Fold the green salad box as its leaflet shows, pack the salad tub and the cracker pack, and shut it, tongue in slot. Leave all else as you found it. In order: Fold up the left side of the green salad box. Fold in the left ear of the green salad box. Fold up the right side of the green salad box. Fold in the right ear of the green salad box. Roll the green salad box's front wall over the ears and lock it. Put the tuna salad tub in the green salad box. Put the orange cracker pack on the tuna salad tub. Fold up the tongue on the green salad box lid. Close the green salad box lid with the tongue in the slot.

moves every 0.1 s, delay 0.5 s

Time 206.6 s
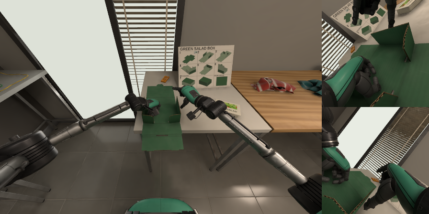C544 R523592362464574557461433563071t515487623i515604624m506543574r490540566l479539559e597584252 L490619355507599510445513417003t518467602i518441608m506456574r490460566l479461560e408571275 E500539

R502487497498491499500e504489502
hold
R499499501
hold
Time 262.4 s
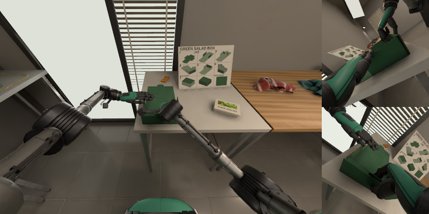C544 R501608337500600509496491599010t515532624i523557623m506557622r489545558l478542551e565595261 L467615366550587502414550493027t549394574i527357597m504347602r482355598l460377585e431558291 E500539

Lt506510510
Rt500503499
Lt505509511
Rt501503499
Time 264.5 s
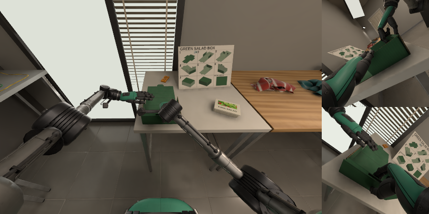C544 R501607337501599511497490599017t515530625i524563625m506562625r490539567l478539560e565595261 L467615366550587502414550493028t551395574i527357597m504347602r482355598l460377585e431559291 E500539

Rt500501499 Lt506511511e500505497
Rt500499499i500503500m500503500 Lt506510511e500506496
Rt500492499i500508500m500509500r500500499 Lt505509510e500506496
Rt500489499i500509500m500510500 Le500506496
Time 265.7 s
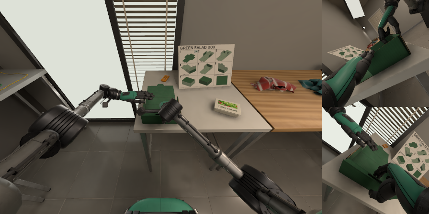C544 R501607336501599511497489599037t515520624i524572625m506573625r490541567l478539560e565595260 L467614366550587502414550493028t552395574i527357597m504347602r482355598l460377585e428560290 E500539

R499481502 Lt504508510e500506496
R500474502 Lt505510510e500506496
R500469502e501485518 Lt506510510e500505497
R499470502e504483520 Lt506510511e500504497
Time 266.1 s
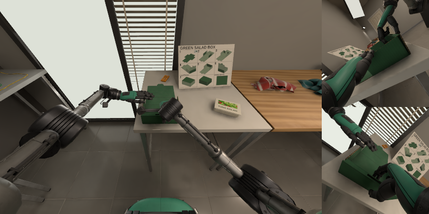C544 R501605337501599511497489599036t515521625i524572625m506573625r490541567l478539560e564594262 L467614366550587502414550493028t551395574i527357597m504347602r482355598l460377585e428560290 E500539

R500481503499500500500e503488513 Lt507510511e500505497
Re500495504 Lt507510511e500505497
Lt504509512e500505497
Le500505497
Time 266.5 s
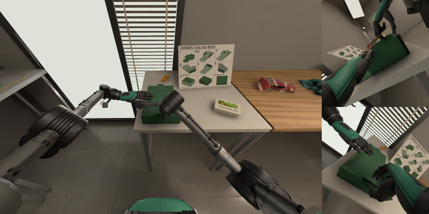C544 R501597337501599511497489599036t515521625i524572625m506573625r490541567l478539560e563593264 L467615366550587502414550494027t550394573i527357597m504347602r482355598l460377585e428560290 E500539

Lt502509512e500506496
Le500506496
Le500505497
Le500505497
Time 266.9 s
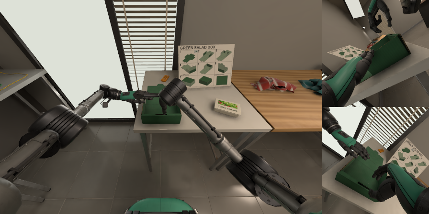C544 R501589337501599510497490599036t515521625i524572625m506573625r490541567l478539560e564588270 L467615366550587502414550493028t552395573i527357597m504347602r482355598l460377585e428560290 E500539

Lt505510512e500505497
Le500505497
Lt503510512e500505497
Lt505510511e500506496
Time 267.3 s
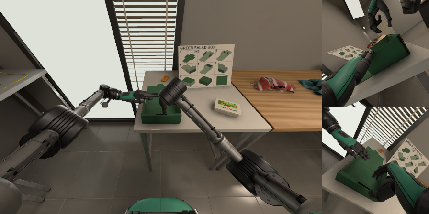C544 R501589337501599510497490599036t515521625i524572625m506573625r490541567l478539560e564588270 L467614366550587502414550493027t550394574i527357597m504347602r482355598l460377585e428560290 E500539

Lt506511511e500506496
R503500503500500501500 L498518501t505510511e498506496
R520496502499501504500 L498510501e487511490
R540492502499502508500 L498501500t503509511e477514486
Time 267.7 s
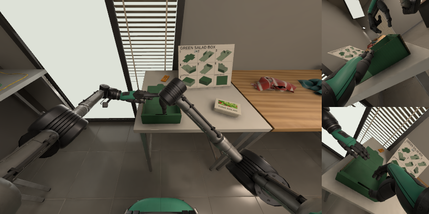C544 R501589337501599510497490599036t515521625i524572625m506573625r490541567l478539560e564588270 L467614366550586502414550494028t551394574i527357597m504347602r482355598l460377585e428560290 E500539

R552489502499503510500 L495491497e469514483
R553489502499503511500 L491484494t503508508e468509483
R553492504499504511500 L484475489t503505504
R552496506499505511500 L479469486502499500500t503500499
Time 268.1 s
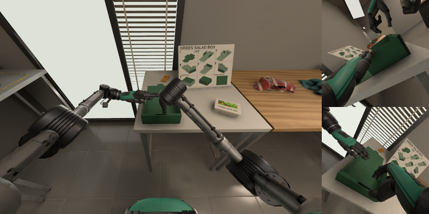C544 R502588337500599510497490599036t515521625i524572625m506573625r490541567l478539560e566589269 L467614366550587502414550493028t551395575i527357597m504347602r482355598l460377585e427561289 E500539

R553498508499505511500 L482472483499493500500t502494492
R553499508499505511500 L490478482497486500500t501493491
R554499509499506510500 L495482481496482500500
R550499508499506510500 L496482481496482500500t500497496
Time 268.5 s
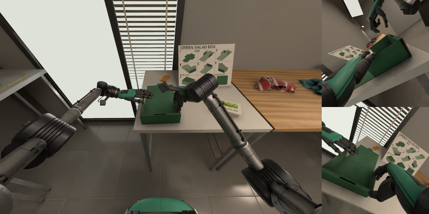C544 R519585337487599509501491600036t515521625i524572625m506573625r490541567l478539560e576590262 L465610364547588502412547494036t553402584i527357597m504347602r482355598l460377585e418564284 E500539

R532499505 L497483481495482500500
R512500502500501502500 L497483482495482499500
L497483482495482499500t501500499
L496483482495482500500
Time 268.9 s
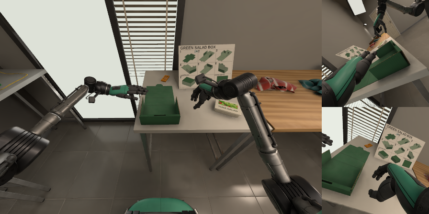C544 R543583340470595509511494599036t515521625i524572625m506573625r490541567l478539560e587591251 L458598357545589507413545481031t556398577i527357597m504347602r482355598l460377585e397567269 E500539

L497483481495482500500t499500500e475474475
L498484482496483500500
L499489488498489500500
hold
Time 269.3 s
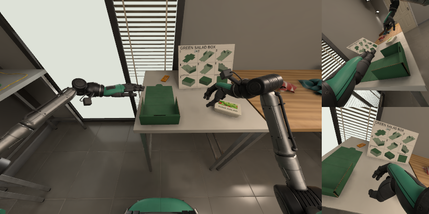C544 R553583342463593510515495599036t515521625i524572625m506573625r490541567l478539560e589591249 L456592350542590513421543456030t556396575i527357597m504347602r482355598l460377585e385563256 E500539

L500500500
hold
hold
hold
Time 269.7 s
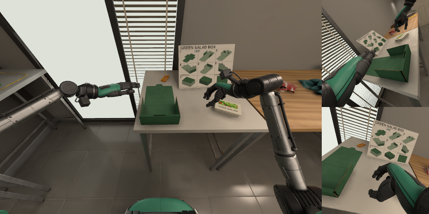C544 R553583342464593510515495599036t515521625i524572625m506573625r490541567l478539560e589591249 L455585343537591517434539435029t555396575i527357597m504347602r482355598l460377585e377554248 E500539

R501500498
R500499498
R500499498
hold
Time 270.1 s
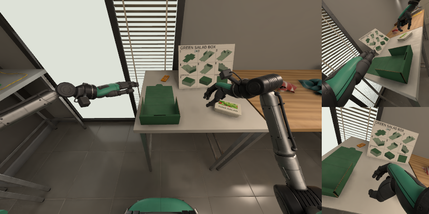C544 R553583342464593510515495599036t515521625i524572625m506573625r490541567l478539560e589591249 L455585342537591517435539434030t555396575i527357597m504347602r482355598l460377585e377554247 E500539

hold
hold
Rt500498500i500504500
Rt500485501i500519499m500510500r500499505l501500501
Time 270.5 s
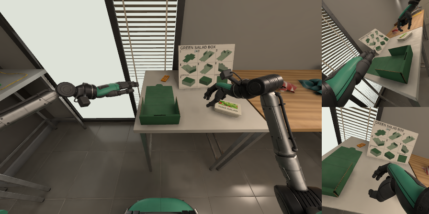C544 R553582342464593510515495599036t515521625i524572625m506573625r490541567l478539560e589591248 L455585342537591517435539435030t555396575i527357597m504347602r482355598l460377585e377554248 E500539

Rt500465497i499534495m500530497r499508527l501500515
Rt500452487i498548485m499546490r496545547l497521541
Rt498461484i497535486m498541487r497578535l490560539
Rt500476484i498520489r499573511l490583507
Rt501491492i499509494m499512492r500542493l493564483
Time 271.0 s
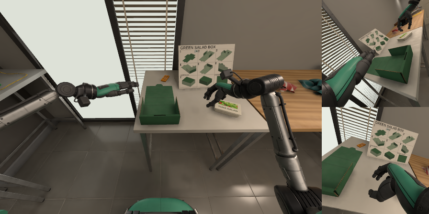C544 R553582342464593510515495599039t515520625i524575625m506573625r490541567l478539560e589591248 L455585342537591517435539435030t555396575i527357597m504347602r482355598l460377585e377554248 E500539

Rt501496495m500507494r501515494l499530480
Rm500504496r500511494l501507493
Rt500499499l501502497 Lt504502501i499502502m500501501
Ri500500499r500505497 Lt519519511i496509510m499518513r501509508l500501502
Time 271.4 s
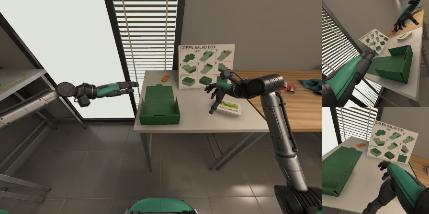C544 R553583342464593510515495599096t514468611i521625611m504624613r487610614l470595604e589591248 L455585342537591517435539435030t555396575i527357597m504347602r482355598l460377585e377554248 E500539

Lt522547530i492519518m499570521r502547523l502519514
Lt499575543i490527521m501601489r506590505l511562515
Lt456589539i492527516m503583460r507588465l518579484
Lt445571521i496519510m502538457r505554449l513557461
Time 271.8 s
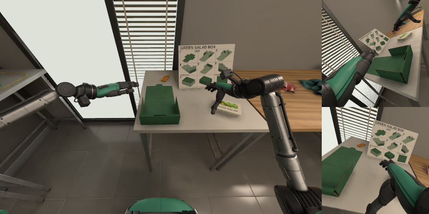C544 R553582342464593510515495599096t515464606i521630608m504630608r487630605l470624585e589591248 L455585342537591517435539435030t556397575i527357597m504347602r482355598l460377585e377554248 E500539

Lt460539504l511521463
Lt482518497m500502493r501502489l505502485
Lt490507498m500500495r500500495l502500494
Ll501500497
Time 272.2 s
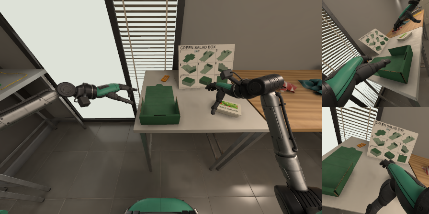C544 R553583342464593510515495599096t515464606i521630607m504630608r487631604l470623586e589591248 L455585342537591517435539434038t561470620i516385619m505449599r488445604l468441599e377554248 E500539

R510501504500502501500t500505505i500495505m500495505r500495505l501496504 L496500500499496498500t496492501i500511502
R528503511500506503500 L490500499499489496500t498491501l500500499
R543505516500509504500i500495504r500494505 L484499499499484495500i500509501
R548505517500511504500t500503503i500495504m500496504r500495503 L483499498499483494500t500496500i500505500
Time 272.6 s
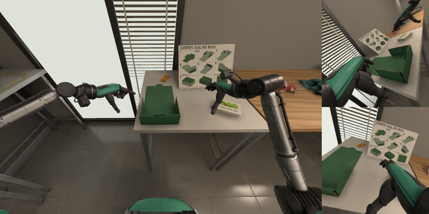C544 R553583342464593510515495599096t515464606i521630607m504630608r487631604l470623586e589591248 L455585342537591517435539435070t519511624i515394623m506457577r490460569l479461562e377554248 E500539

R548505517499511504500t500503502 L483499498498482494500t500495500
R547505518499511504500i500499500m500499500 L483501498498482494500t500491501i500508501m500500499r500499499l500500499
R547506519500511503500t500504502i500497501m500498500 L483500498498483494500t500498500i500501500m501500500l500501500
R547505519500511503500t500499500i500499500m500499500 L484500498498483494500i500499500l500501500
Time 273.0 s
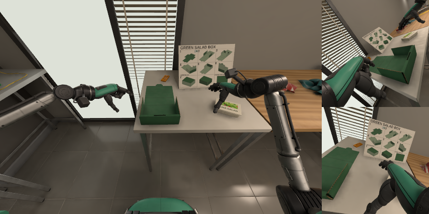C544 R563584345462591513522496597096t515468611i521625611m504625612r488626609l472616593e591590248 L451585342538590521446540426057t515503624i515405625m506456575r490460567l479461560e375551244 E500539

R542510516500509503500t500501501i500499501 L484500498498482494500l500500501
R533519512t500508504i500496502m500497501 L484500498498482494500l500499500
R524528508500502500500t501517508i500491505m500494503 L484500498498482494500m499500500
R520531507t500498499i500502500m500501501 L483500498498482494500
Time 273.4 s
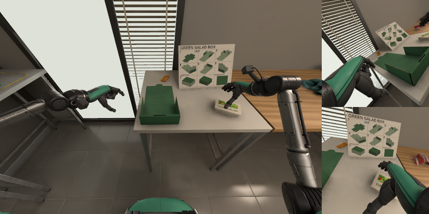C544 R582586353459589517537499593096t515471613i521621613m504623614r488623611l472616593e593588249 L444585342539587529470542414047t515496625i515411626m506456574r490460566l479461559e372545237 E500539

R515525505i500505498 L483500499498482494500
R507513502m500504499 L483500499498482494500
Rm500501499 L487500499499486495500
R500499500
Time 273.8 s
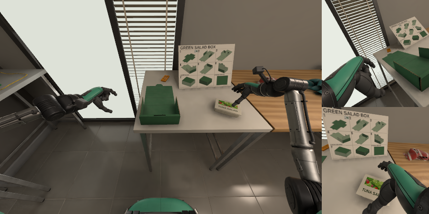C544 R595592358457588520544501590096t515476616i521618615m504620615r488623611l472616593e594586251 L438585342538585536492541409051t515499624i515408626m507456574r490459566l478461560e370542233 E500539

L499500500500498499500
hold
hold
R499508500
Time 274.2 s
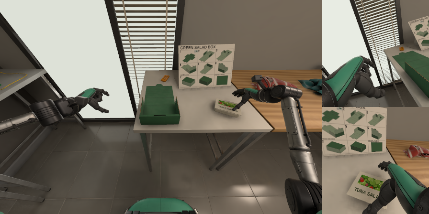C544 R600600360458588520544500590096t515472614i521621614m504622616r488623611l472616593e594587250 L431584342535583544521539410051t515499624i515408626m506456574r490459566l478461560e370538230 E500539

R498516500
R497521500
R498520501
R498521500
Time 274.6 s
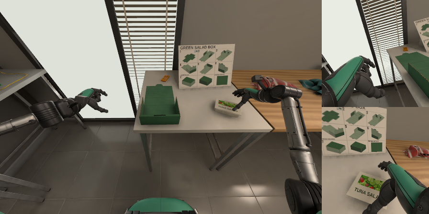C544 R600600360458588521544500590096t515472614i521621614m504622615r488623611l472616593e594587250 L430585342535582545523539411051t515499624i515408626m506456574r490459566l478461560e370539230 E500539

R498519500
R498512500
hold
hold
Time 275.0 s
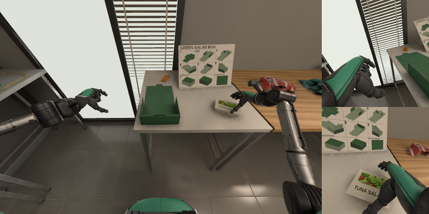C544 R599607360458588520544500590096t515472614i521621614m504622615r488623611l472616593e592589248 L430585342535582544523539411051t515499624i515408626m506456574r490459566l478461560e370539230 E500539

R500501500
Rt500503501i500496502m500497502r500498502l500497503
Rt500505503i500494504m500495504r500496503l500494505
Rt500505503r500496503l500499501
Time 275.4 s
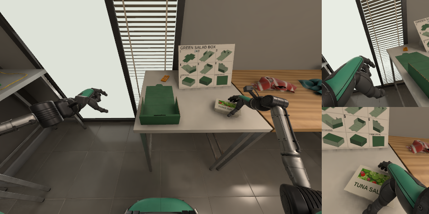C544 R599612360458588521545500590096t515472614i521621614m504622615r488623611l472617593e591590248 L430585342535582544523539411051t515499624i515408626m506456574r490459566l478461560e370539230 E500539

Rt500504503i500496503m500495504r500496503
Ri500496503m500494503r500496503
Ri500495503m500494503r500496503
Rt500502501i500495503m500494503r500495503
Rt500503501i500494503m500495502r500495503
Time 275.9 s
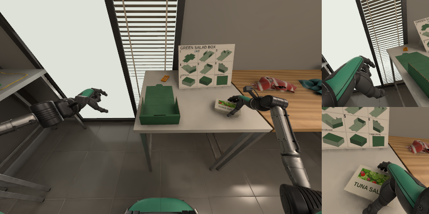C544 R599612360458589521545500590096t515475616i521617617m504619618r488620613l473614595e591590248 L430585342535582544523539411051t515499624i515408626m506456574r490459566l478461560e370539231 E500539

Rt500503502i500495503m500495503r500495503
Rt500503502i500495503m500496502r500496503
Rt500504502i501500500m500496501r500495502
Rt500506503i500501499m500495500r500494501
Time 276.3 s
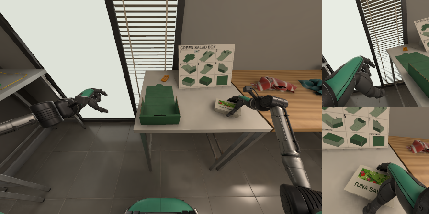C544 R599612360458589521544500590096t515479618i521611621m504611623r488614617l472616593e591590248 L430585342535582544523539411051t515499624i515408626m506456574r490459566l478461560e370539230 E500539

Rm500495500r500494501
Rt500504502m500495500r500502500
Rt500501500m500495500
Rt500502501m499500500r500499500
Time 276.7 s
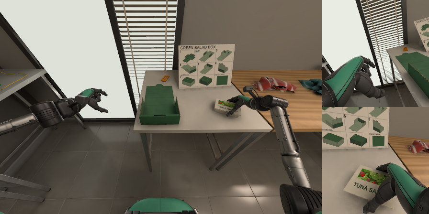C544 R599612360458588521545500590096t515483621i521607624m504605625r488608621l472616594e591590248 L430585342535582544523539411051t515499624i515408626m506456574r490459566l478461560e370539230 E500539

Rt500509502i500496501m500498500r500499500
Rt500516504i500492502m500496500r500499500
Rt500520505i500491503m500494501r500496501l500499501
Rt500516503m500492501r500495501
Rt499516503r500495501
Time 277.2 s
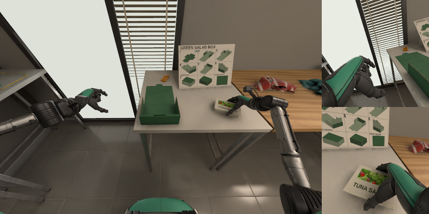C544 R599612360458588521544500590096t515487622i521609622m504600625r488607621l472616594e591590247 L430585342535582544523539411051t515499624i515408626m506456574r490459566l478461560e370539230 E500539

Rl500499501
Rr500496501
Rt498516503
hold
